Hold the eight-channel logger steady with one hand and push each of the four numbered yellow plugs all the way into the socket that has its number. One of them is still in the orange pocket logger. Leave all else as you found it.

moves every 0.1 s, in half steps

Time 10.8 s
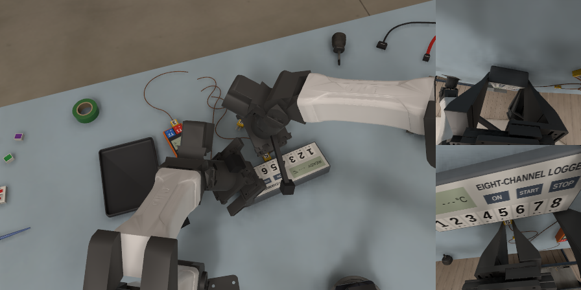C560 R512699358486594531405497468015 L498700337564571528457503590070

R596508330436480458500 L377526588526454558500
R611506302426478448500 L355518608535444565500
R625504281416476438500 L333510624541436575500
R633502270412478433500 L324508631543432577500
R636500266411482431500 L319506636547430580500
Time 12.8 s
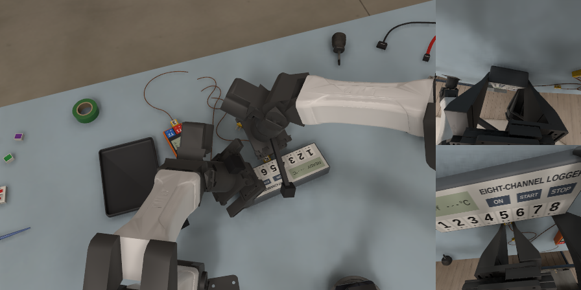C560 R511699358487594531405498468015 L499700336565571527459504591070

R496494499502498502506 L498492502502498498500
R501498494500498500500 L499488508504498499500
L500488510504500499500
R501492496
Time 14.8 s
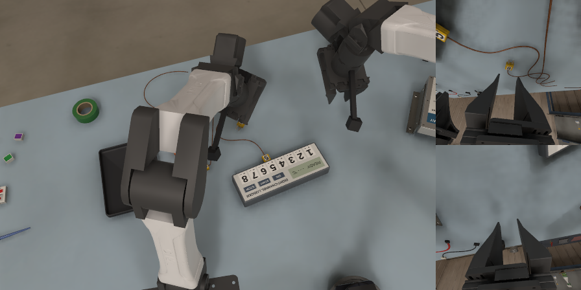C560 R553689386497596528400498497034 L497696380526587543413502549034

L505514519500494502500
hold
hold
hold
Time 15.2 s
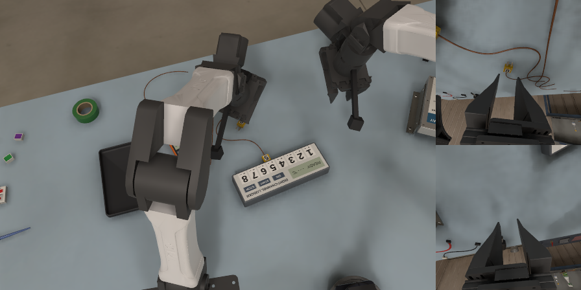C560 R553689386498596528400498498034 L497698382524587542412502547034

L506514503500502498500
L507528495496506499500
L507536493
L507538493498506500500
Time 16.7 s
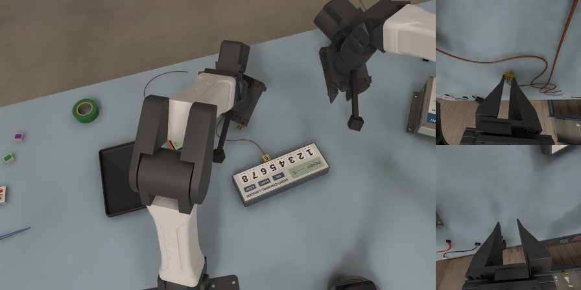C560 R553689386498596528400498498034 L499703382527587542413503550015

L505460505502502500500
L505444507504502499500
L506436511506502499500
L506446511
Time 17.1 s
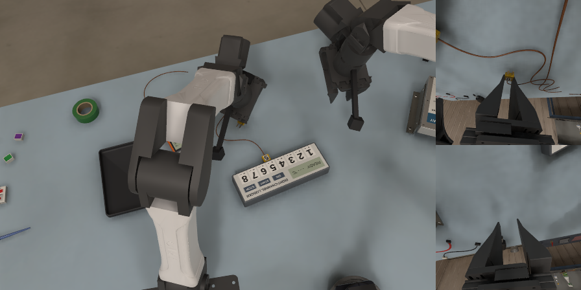C560 R553689386498596528400498498034 L499698382527587541413503550015

L506462509
hold
hold
L509474504504488499500
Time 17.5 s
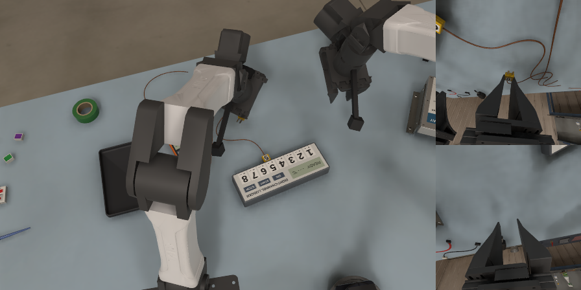C560 R553689386498596528400498498034 L499696382527587542414503550015

L516464501506474499500
L531456495506450499500
L545458490504432499500
L551488485502420500500
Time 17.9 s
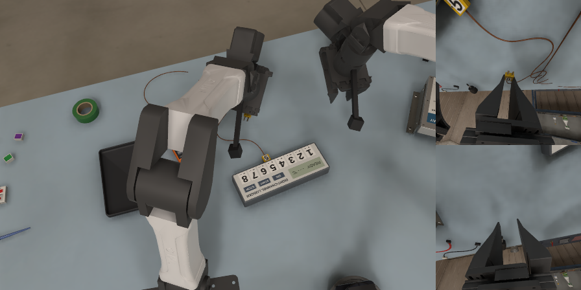C560 R553689386498596528400498498034 L503692381516586549404502528015

L550520483500422502500
L540546483497436504500
L528564483495456505500
L515558486495474505500
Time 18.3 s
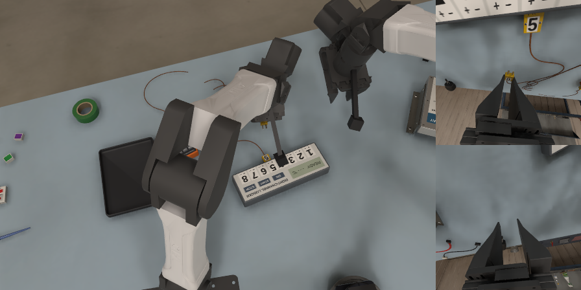C560 R553689386498596528400498498034 L510697378495586550401501488015

L506548491
L501536494
L501532496
L501526496
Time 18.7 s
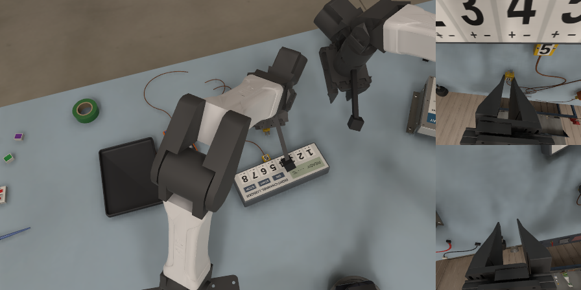C560 R553689386498596528400498498034 L511702378492587549401500483015

L499522496
hold
L499520496
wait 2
R498492500 L495518493
L496516491495498503513
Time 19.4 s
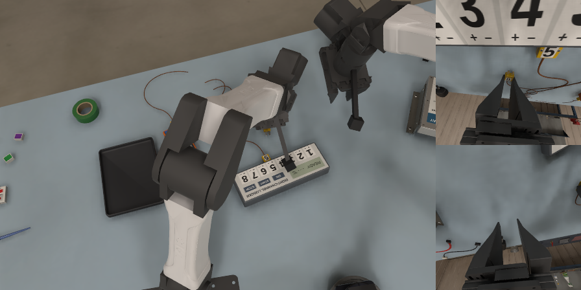C560 R553689386498596528400498498034 L511703378492586550401500483015

R498492500
L501516494496500499500
hold
L503516492
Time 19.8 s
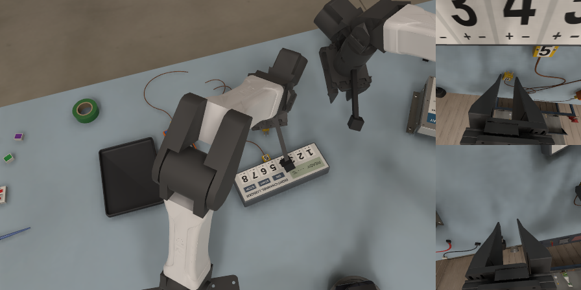C560 R553689386498596528400498498034 L510703378490586549402498483028

hold
L503512494
L506492499498500498500
L508470503503500494500
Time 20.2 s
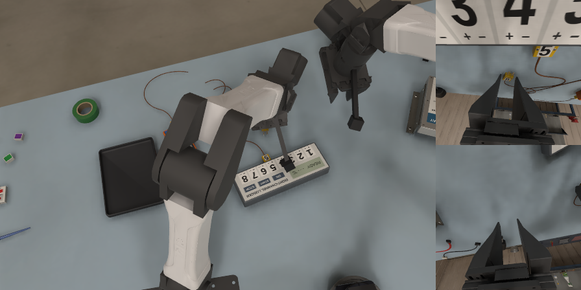C560 R553689386498596528400498498034 L511702378490586549402498483028

L502456500505494485500
L494446497509488473500
L485438495516478454500
R496494499502498502500 L471438491521468439504
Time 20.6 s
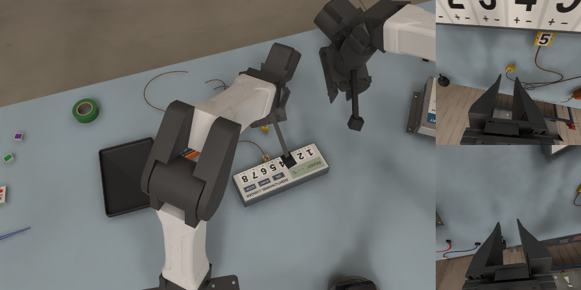C560 R553689386498596528400498498034 L510696378498585552403512477028

R480496498504498501500 L465446490526464425500
R458498496508498501500 L462452487527462417500
R424500492514496501500 L460460485527466416500
R393504485520496502500 L456460482526468413500
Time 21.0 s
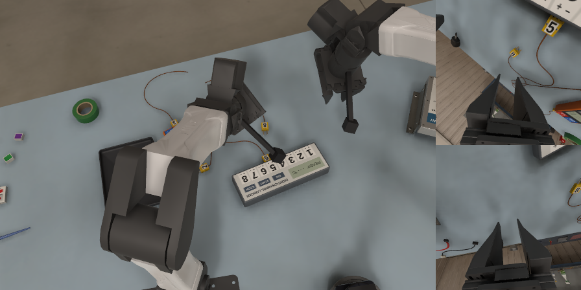C560 R548689385497595532400498496034 L504688376522571567426557463032

R374508477524496502500 L455460482526474413500
R367508472526498505500 L451456479526478413500
R369512472523500506500 L447458476522486412500
R378516476523502506500 L441458475520494414500
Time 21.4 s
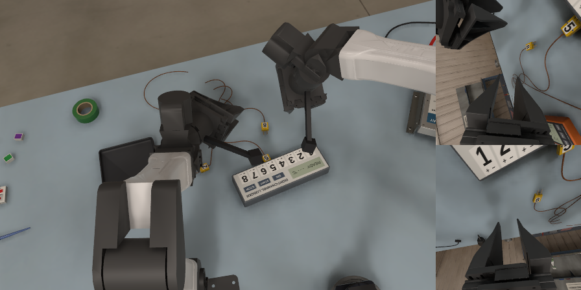C560 R527690380494590544400497494034 L495681374542544580471589466032

R402526480517502505500 L439456475518504420500
R428534485512502502500 L440456473517514430500
R451534489 L449462479515518450500
R470528495504502499500 L460468487514516470500
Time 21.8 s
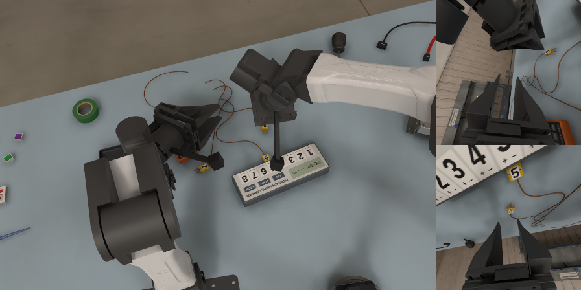C560 R514694377493586550400496494034 L485673371558513580509597477032

L475482493507510485500
R489510504 L488488500505506493500
hold
hold
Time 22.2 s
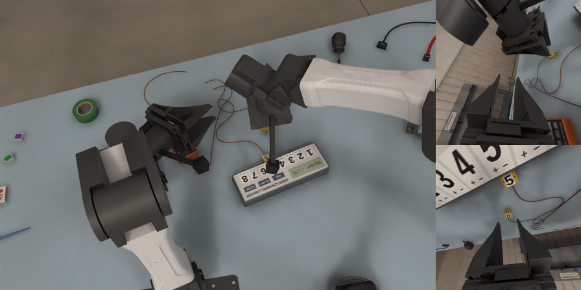C560 R513696376494586551400496495034 L483671369563507578515597479032

R495508503502506500500 L495496503502500500500
R495514503500512498500 L495496503
R495522503500518498500
R497530504500522498500
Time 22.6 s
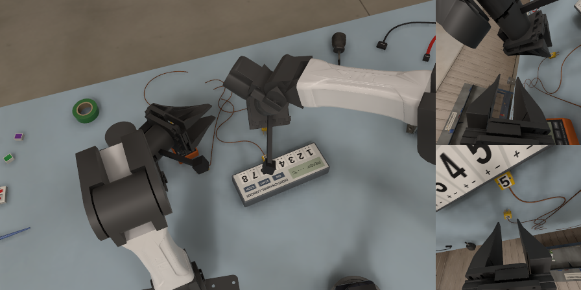C560 R512697377497586551400496500034 L483671369562507578515597480032

R500532502503518496500
R502532500
R502526498
R502522498500502498500
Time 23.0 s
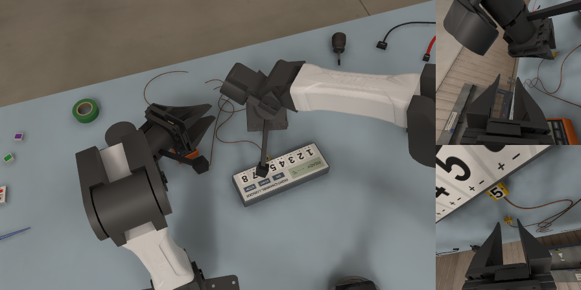C560 R512700377500585552400496507034 L483671369562507578515597480032

R505526497
R505524497499502496466
R503522496
R503520496
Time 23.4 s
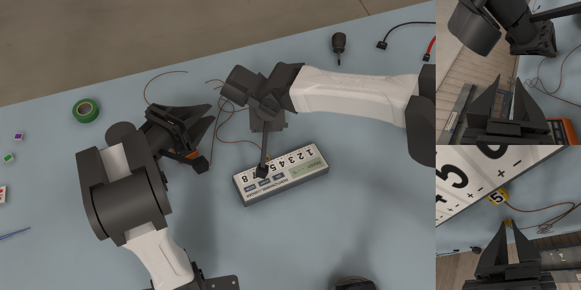C560 R512702377501586552400496508015 L483671369562507578515597480032

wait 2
R500514498
R498504500500500498500
R498482502502500500500
R496460501
R496450501502500502500
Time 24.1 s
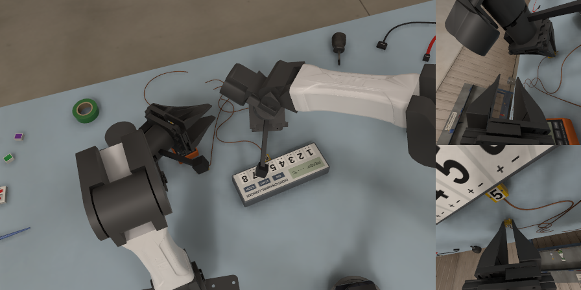C560 R512700377501586552400497508015 L482671369562507578515597480032

R496448501
R496462499
hold
hold
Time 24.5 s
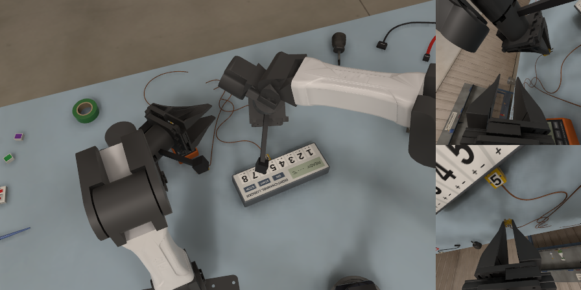C560 R512696377501586552400497508015 L482671369562507578515597480032

hold
R497480504497506518500 L499498508500500500504
R497478506492512535500 L502498511
R491466503482518564500 L508500514
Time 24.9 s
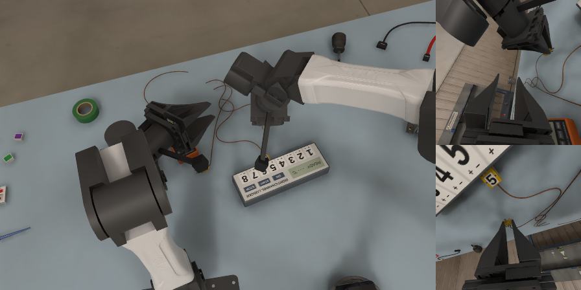C560 R512694377493587549402486512015 L483670370562507578514597480036

R487452504474522589500 L514502513
R483440505471520606500 L520502514
R481432503470514610500 L520500514
R480428500470504608500 L520498514
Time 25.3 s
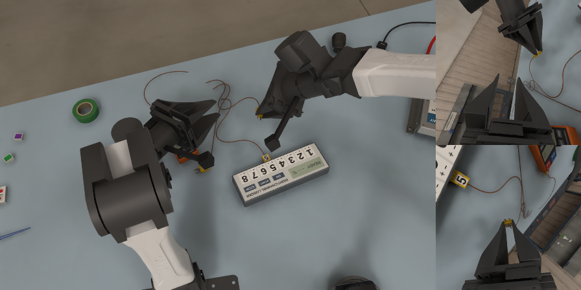C560 R508686378447577536428437529015 L486671372562507578515597479036

R480428498471492605500 L520496514
R484436499474480597500 L520496516
R488440498478472589500 L520498516502500500500
R488438500488464579500 L521498516
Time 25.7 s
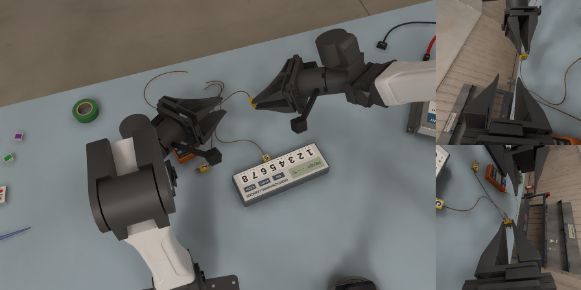C560 R505675379410539519469412535015 L489671373562507578514597479036

R486446499496462566500 L525498517
R488472490500468543500 L527498519
R484492485500478522500 L527498519
R485498493500490510500 L521498518
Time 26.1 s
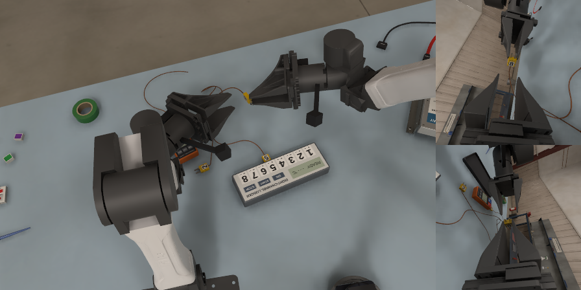C560 R502670377401516503486406532015 L494671376562507578514597479036

R486496499501498504500 L516498515
hold
R490496498
hold
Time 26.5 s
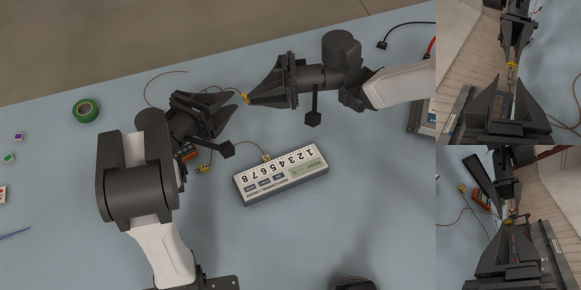C560 R501669376401515502486406532015 L495671377562507578514597479036

hold
hold
L505498507
L508498510
L514498511500500498500
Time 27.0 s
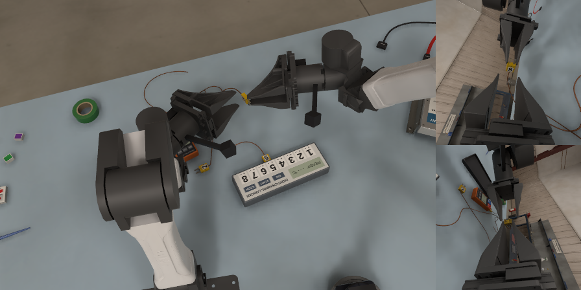C560 R501669376401515502486406532015 L496671377562508578514597479036

L518498511
L520498512500502498500
L518498511
hold
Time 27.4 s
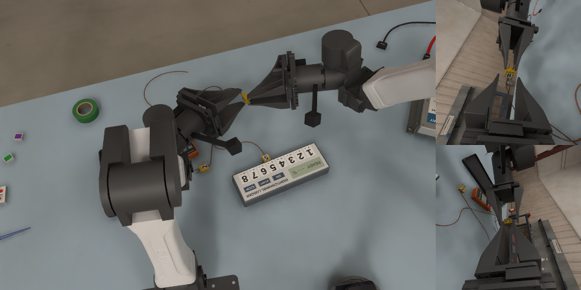C560 R501669376401515502486406532015 L499671378563508577515596478036

hold
hold
L503498507502500498464
hold
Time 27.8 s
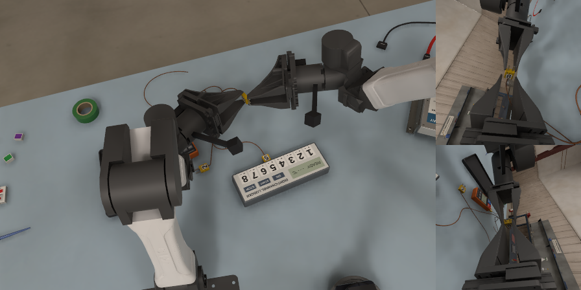C560 R501669376401516502486406532015 L499671378563507577515597479016

hold
L501498504500500500500
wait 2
R493498503502500502521
R495498503 L499498504
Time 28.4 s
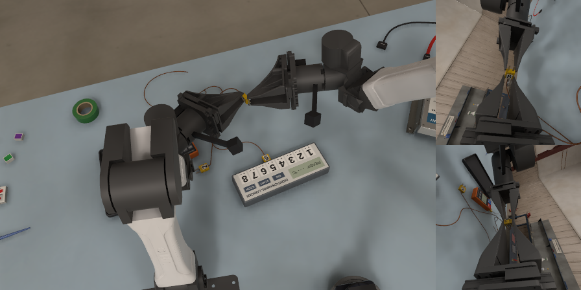C560 R501669376401516502486406532026 L499671379563507577515597479015

R501498504 L497498504
R509498506 L496498499
R521498506504500499500 L493498495
R535498506509500497500 L488502488499498504500
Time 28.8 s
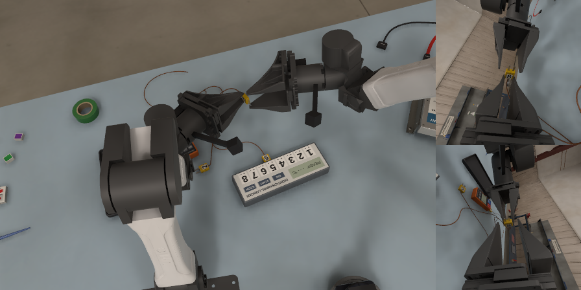C560 R502669377401515503486406531036 L498671378563507577515597479015

R553504501524502488500 L481510482494490511500
R558508492544500481539 L480520478488482520500
R554512473564494473500 L485530473483476536500
R546520459577486467500 L487542469479474549500
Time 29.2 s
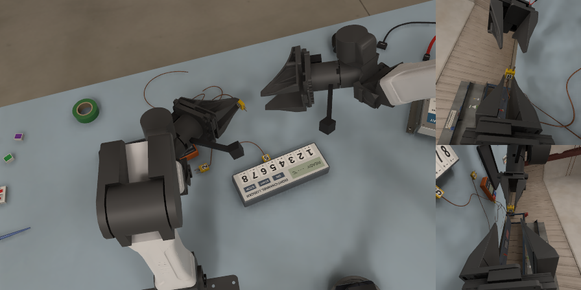C560 R510672376403524506477403509057 L495674376555517582507597475015

R545528453584480462500 L492542468476478563500
R542534445587474459500 L493540470475486571500
R539536440585466456500 L491538470470498576500
R537534444583458456500 L489534472468506578500
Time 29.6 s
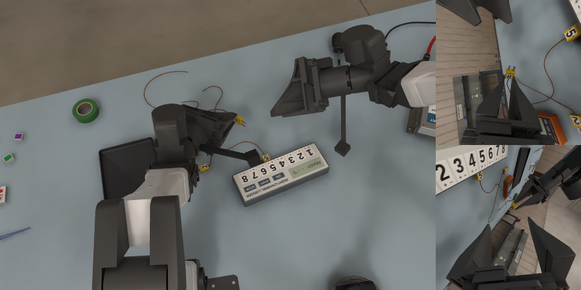C560 R517677368409541509459419458075 L494682371534547581473588460015

R535528451581454458500 L491534470461516578500
R532520457578448459500 L494538468453524579500
R529514461574444461500 L493536470450530576500
R529512463572438462500 L493534472448536572500
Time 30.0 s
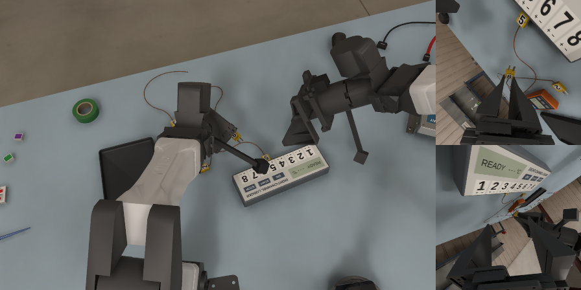C560 R523683360420559506463459417075 L492689365513578562434553447015

R529514463568432461500 L493530472449538568500
R531516461564428461500 L494526477450540562500
R533524463556424459500 L495520483459534549500
R533528465546426459500 L496514487469526535500
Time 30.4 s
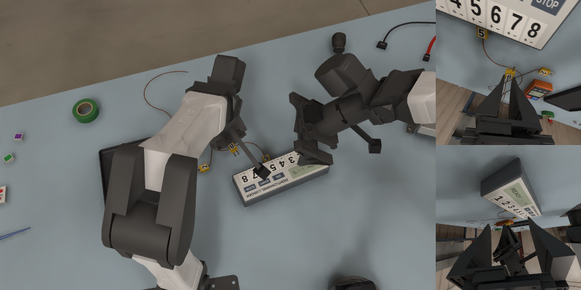C560 R529688353435576500498499400075 L491693361492593536411510455015

R525520474534440468500 L499508492482514519500
R515516482525456476500
R510512490513474486500
R505508495
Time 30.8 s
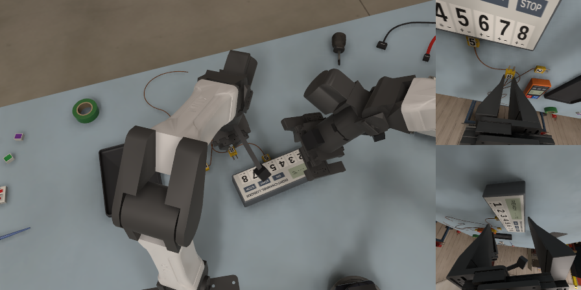C560 R533691349447585497528513405075 L491695360487594530409500459015

hold
R498504500503498496500
hold
hold
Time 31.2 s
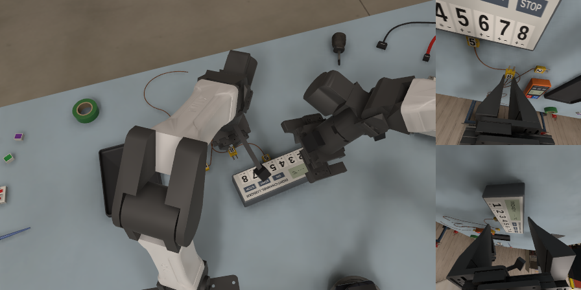C560 R533691349448585497529514405075 L491695360487594530409500459015

hold
hold
R502516500499500496500 L500500498502502502500
R506528501497502495500 L501500494
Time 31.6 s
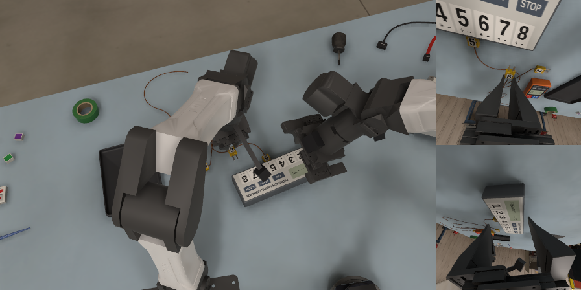C560 R533692349449586496529513405075 L491694360486594530409500459015

R504534501494502497500 L502504490504502501500
R502536502494502497500 L502510486
R497530508 L502510486
R494522513492500497500 L504510489504502501500
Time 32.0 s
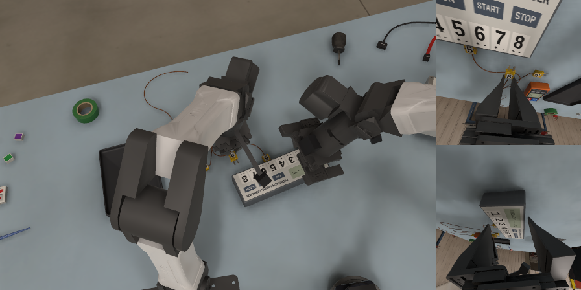C560 R533696350450586495528511405075 L491696358487594531408500460015

R494518511485500493500 L506506491
R490514508479498492500 L506506489
R491512504475500493500 L506504491
R493512503473500493500 L504502491
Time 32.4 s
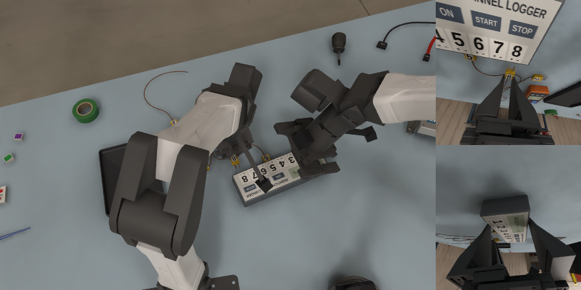C560 R532699351454588485529498404075 L492698356487594531408500461015

R498510500479502494500 L503500492
R498506498487502496496 L503498494
R501502492 L503498496
R504500491496500499485
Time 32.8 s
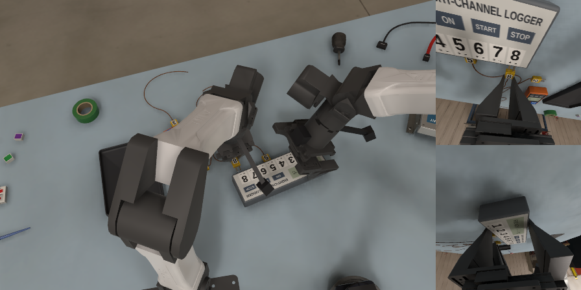C560 R532700350456587479528491404069 L492698355487594531408500461015

R512510490497500495500
R520524489496502491500
R524528488494502487500
R529532485493500484500
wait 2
R527530485 L505498497502500498500
R525530486494502487500 L506498491
L509500485500500498500
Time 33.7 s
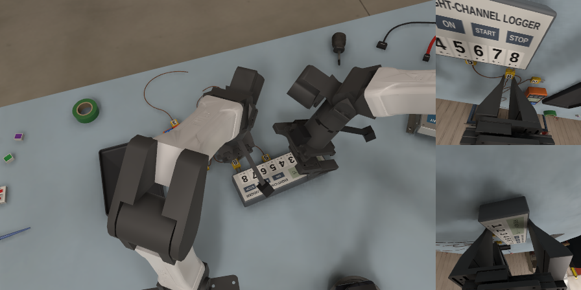C560 R532700350457588479528491404070 L493698354487594531408500461015

R524528490 L507500481496500497500
R523528496496504489500 L508502479494500497500
R518526501498504489500 L507504473492502497500
R515524507499504492500 L506512469488502498500
R510520510501506492500 L504520464484502499500
R509520516503506492500 L504524464
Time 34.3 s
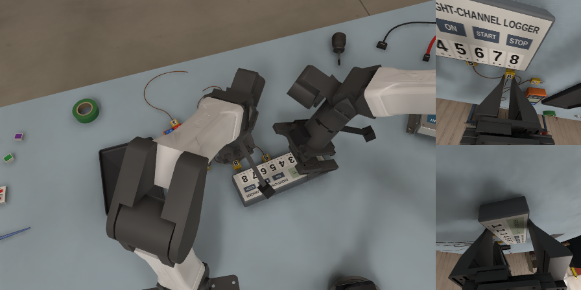C560 R533700350456588480527492404070 L493698353487594531408501461015

R507518519 L507528463
R506518523505508495500 L505530460482502499500
R504518525 L506528456480504498500
R503518529507510495500 L503526450478504498500
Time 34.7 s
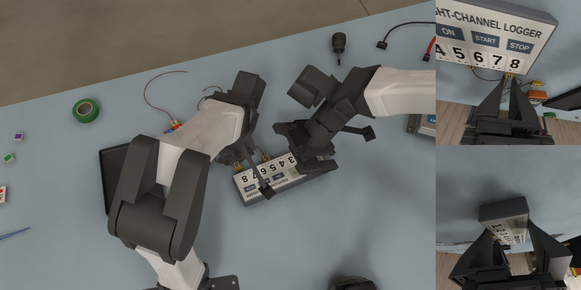C560 R532700351456588480527492404070 L494700353488594531408501461015

R503516531509510496500 L503522448
R502516533 L507512452482504497500
R502516535 L510500457485504495500
L509498459
L509498459487504496500
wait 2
R502518545513514496500 L511506439481504494500
